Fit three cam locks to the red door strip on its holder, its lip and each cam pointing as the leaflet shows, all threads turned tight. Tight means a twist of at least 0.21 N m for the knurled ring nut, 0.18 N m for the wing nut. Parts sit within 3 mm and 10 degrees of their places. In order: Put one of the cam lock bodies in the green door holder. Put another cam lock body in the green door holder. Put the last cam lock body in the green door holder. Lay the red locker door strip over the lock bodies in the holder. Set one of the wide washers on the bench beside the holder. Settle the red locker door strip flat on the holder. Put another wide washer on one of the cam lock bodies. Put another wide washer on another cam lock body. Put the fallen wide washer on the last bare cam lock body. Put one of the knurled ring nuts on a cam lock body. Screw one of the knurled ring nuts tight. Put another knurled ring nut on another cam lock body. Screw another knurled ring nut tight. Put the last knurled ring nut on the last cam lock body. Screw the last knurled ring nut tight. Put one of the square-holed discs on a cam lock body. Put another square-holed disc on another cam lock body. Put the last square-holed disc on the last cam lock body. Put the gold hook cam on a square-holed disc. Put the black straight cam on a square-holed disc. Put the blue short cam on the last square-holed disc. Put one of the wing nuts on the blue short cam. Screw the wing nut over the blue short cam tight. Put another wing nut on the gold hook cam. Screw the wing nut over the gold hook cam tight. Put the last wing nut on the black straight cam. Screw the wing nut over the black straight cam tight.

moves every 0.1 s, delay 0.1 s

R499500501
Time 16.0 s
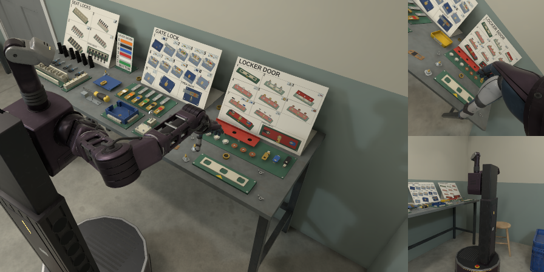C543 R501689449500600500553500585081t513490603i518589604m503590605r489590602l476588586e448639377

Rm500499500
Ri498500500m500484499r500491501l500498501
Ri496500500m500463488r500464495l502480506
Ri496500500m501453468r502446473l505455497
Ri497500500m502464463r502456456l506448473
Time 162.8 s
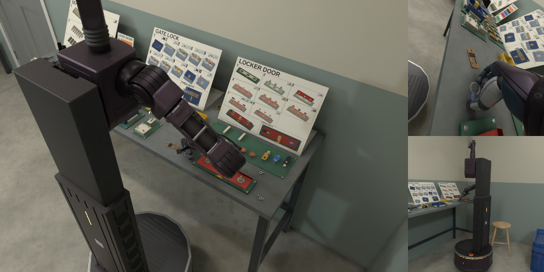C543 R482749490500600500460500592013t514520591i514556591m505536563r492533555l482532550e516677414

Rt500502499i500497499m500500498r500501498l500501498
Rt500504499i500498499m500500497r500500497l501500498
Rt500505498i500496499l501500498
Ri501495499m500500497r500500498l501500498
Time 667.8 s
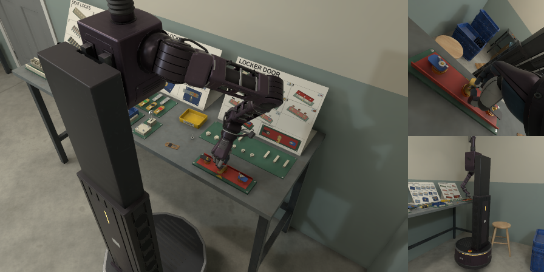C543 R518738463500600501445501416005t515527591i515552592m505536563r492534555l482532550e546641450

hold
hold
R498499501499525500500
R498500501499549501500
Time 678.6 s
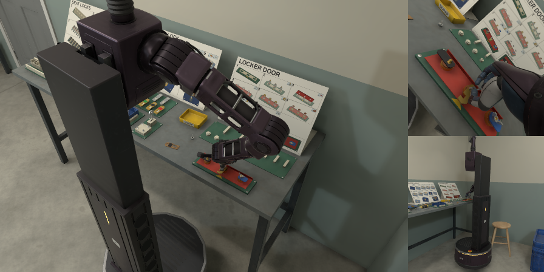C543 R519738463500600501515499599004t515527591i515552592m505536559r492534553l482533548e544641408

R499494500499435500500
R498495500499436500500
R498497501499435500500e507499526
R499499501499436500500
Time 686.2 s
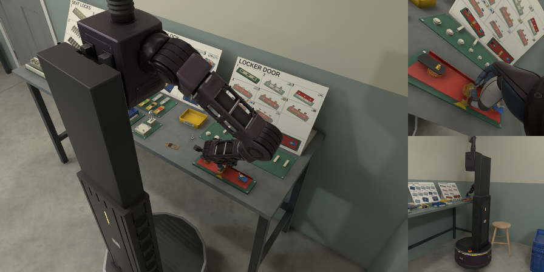C543 R519739462500600500579500561006t514526591i515553592m505536562r492534555l482532550e535653408

R499500502500481500500
R500499503500456500500e517477496
R500498503500441499500
R499496502500437500500
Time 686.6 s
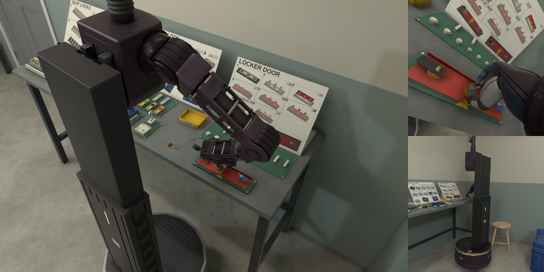C543 R519739463500600500555500583005t516527590i515553592m505536562r492534555l482532550e540647407

R498495501500436500500t499500500e519472505
R498494501500436500500t498499501
R499494501499435500500
R499495501499435501500t499499500
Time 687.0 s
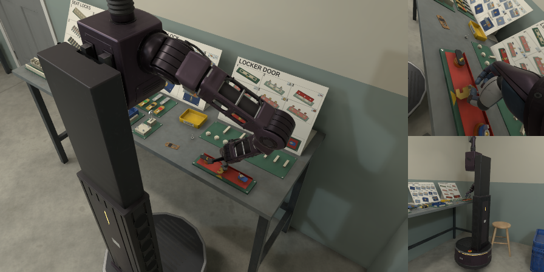C543 R519737463500600501460500592005t515527591i515553592m505536562r492534555l482532550e546638411

R498497501499435501500
R498499500499435500500
R498499500499435500500
R499499501499435500500
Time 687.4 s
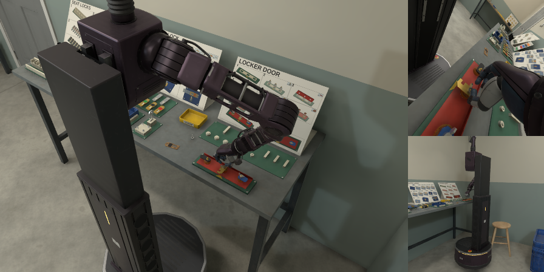C543 R518736463500600500407500537005t515526590i515553592m505536562r492534555l482532550e549638423

R498500501499435500500
R498500500499435500500
R498501500500436500500
R499503500500440499500
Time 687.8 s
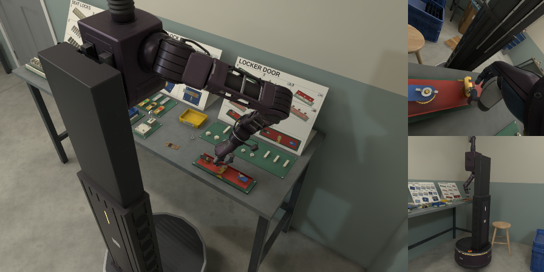C543 R518736463500600500413500451005t515526590i515553592m505536562r492534555l482532550e548640442

R499506500499460499500e490508526
R498508501499482499500
R498506500500495500500
hold
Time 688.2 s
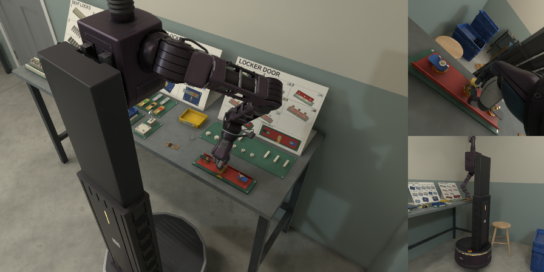C543 R518739463500600500444500417005t515526590i515553592m505536562r492534555l482532550e545643449

hold
hold
R499500501500525500500
R499500502500549500500
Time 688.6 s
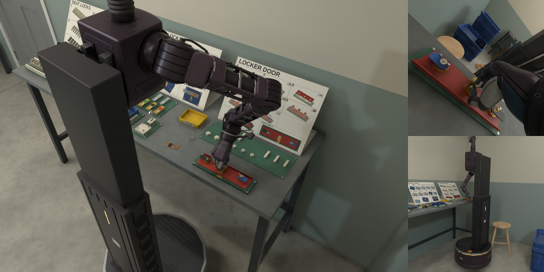C543 R518739463500600500437500423005t515526590i515553592m505536562r492534555l482532550e546643447

R500500501500563500500
R500500501500565500500
R500499501500565500500
R500499501500565500500
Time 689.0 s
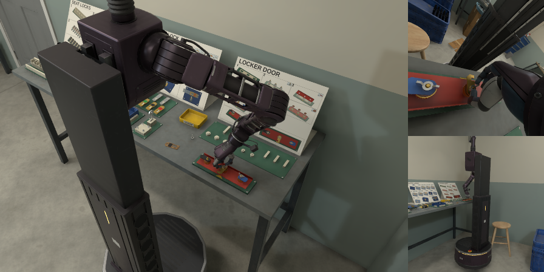C543 R518739463500600500401500487006t514526590i515553592m505536562r492534555l482532550e547642429

R501499500500565500500
R501500500501566500500
R501500500501565500500t501501500
R500499499501565500500
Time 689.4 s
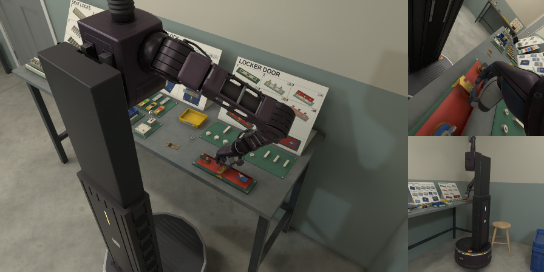C543 R519739464500600500428500569006t514525590i515553592m505536562r492534555l482532550e546640413

R499499499500564500500
R499499499500565500500t502501500
R499500499500565500500
R498500498500565499500
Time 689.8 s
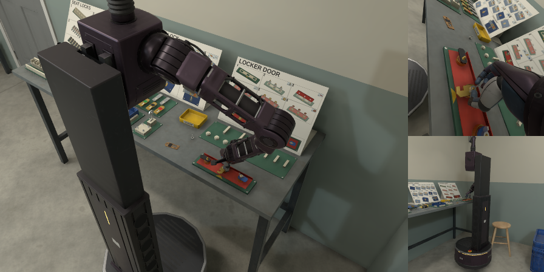C543 R520739463499600500507500600007t513525591i515553592m505536562r492534555l482532550e542643407

R498500499500565499500t503502500e480529500
R497500499500561500500
R497500500500540500500t503502499
R497500500500514499500
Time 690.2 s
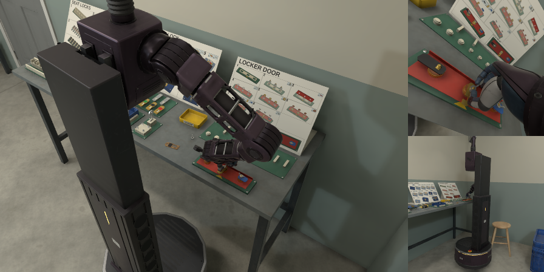C543 R520739462499600500579500561006t514526591i515553592m505536562r492534555l482532550e535653408

R499499502500481499500
R499499503500456500500e517477496
R500497503500441500500
R499496503500437500500
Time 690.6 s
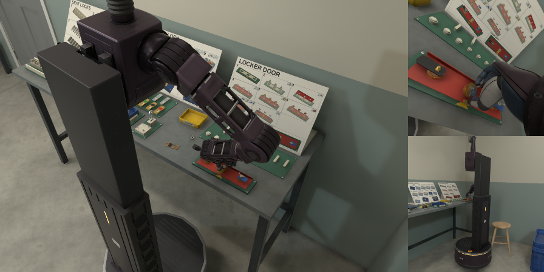C543 R519739463500600500556500583005t516526590i515553592m505536562r492534555l482532550e539647406

R499495502500435500500t500501500e519473505
R498494501500435500500t499499500e518477513
R499494500499435500500t498499501
R498495501499435500500t498499500
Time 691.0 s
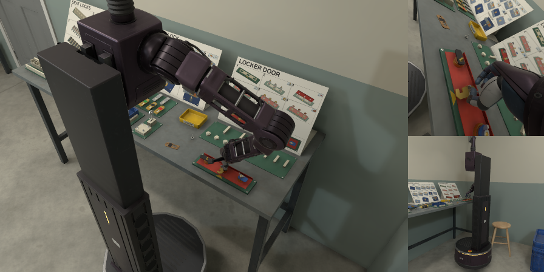C543 R519737463500600501471499596005t516527590i515553592m505536562r492534555l482532550e546638411

R498497501499435501500
R498499501499435501500
R498499501499436500500
R498499501500435500500
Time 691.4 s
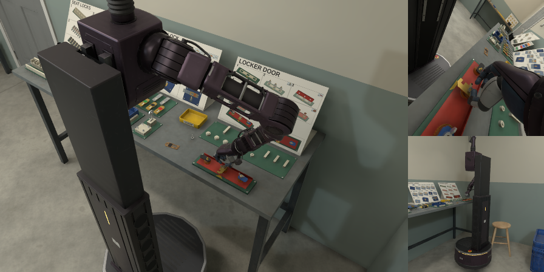C543 R518736463500600500407500538006t514526590i515553592m505536562r492534555l482532550e549638424

R498500500499435500500
R498500500499435500500
R499501500499435499500
R499503500499440499500e490507539
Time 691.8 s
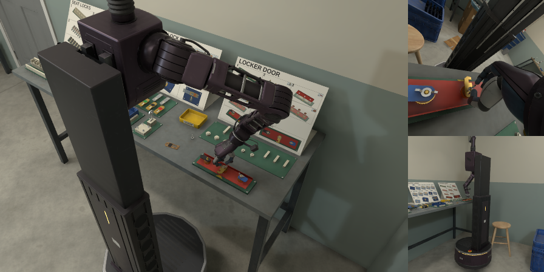C543 R518737463499600500413500452006t514526590i515553592m505536562r492534555l482532550e548639443

R499506500499460499500
R498508500500481500500
R499506500500495500500
hold
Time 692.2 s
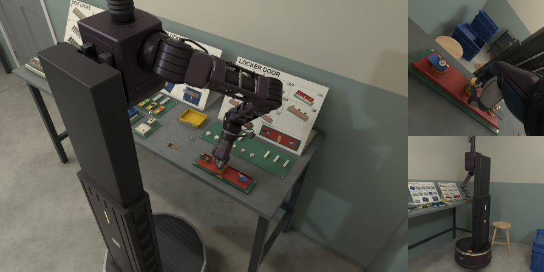C543 R518739463500600500445500417006t514526590i515553592m505536562r492534555l482532550e545642449

hold
hold
R498500501500518500500
R499500501500536500500
